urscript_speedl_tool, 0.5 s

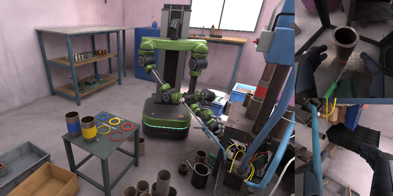R 408 591 782, 16 33 -93, 42 -87 -24, 79, tips 0 -48 145, 12 48 147, -12 47 147. L 737 949 1033, 78 62 -13, -17 0 -99, 83, tips 0 51 146, 12 -49 147, -12 -50 147. Base. Camera 1119, 2 45 89, 100 -4 0

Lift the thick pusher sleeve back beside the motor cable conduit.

speedl(in_tool([0.000, 0.000, 0.000, 0.00, 0.00, 0.00]), a=5) # right
rq_move(126) # right
set_thumb([0.000, 0.000, 0.000]) # right
set_index([0.000, 0.000, 0.000]) # right
set_middle([0.000, 0.000, 0.000]) # right
speedl(in_tool([0.000, -0.001, 0.074, 0.00, 0.00, 0.00]), a=5) # left
rq_move(86) # left
set_thumb([0.000, 0.000, 0.000]) # left
set_index([0.000, 0.000, 0.000]) # left
set_middle([0.000, 0.000, 0.000]) # left
set_base([0.000, 0.000, 0.000])
